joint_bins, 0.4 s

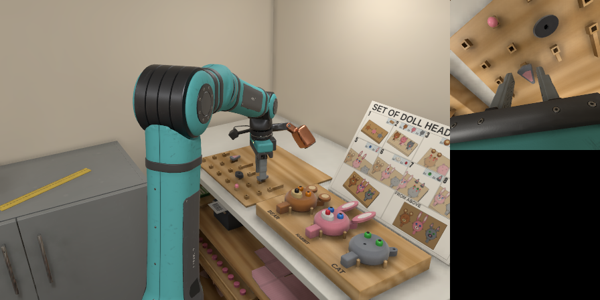R joints -50 5 109 0 67 59, 457 474 48, 0 0 -100, 15 99 0, 38. Base. Camera -10 -617 666, 28 87 -41, 95 -32 -3

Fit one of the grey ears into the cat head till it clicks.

128 129 131 128 124 128 89 128 128 128
